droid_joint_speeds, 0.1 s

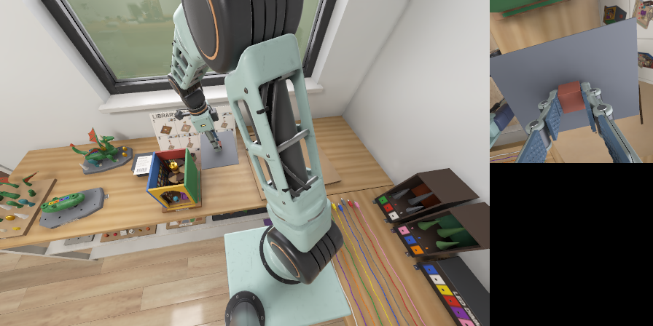R joints -28 27 -3 103 -10 55 -59, 465 162 1049, 0 -18 -98, 100 2 0, 29. Torso joints 444. Base. Head -10 55. Camera -9 123 1570, 56 -10 -82, -17 -99 0

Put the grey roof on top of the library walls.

[-0.42, 0.12, 0.15, -0.34, 0.02, 0.30, 0.51, 0.85, 0.000, 0.000, 0.000, 0.00, 0.00, 0.00]
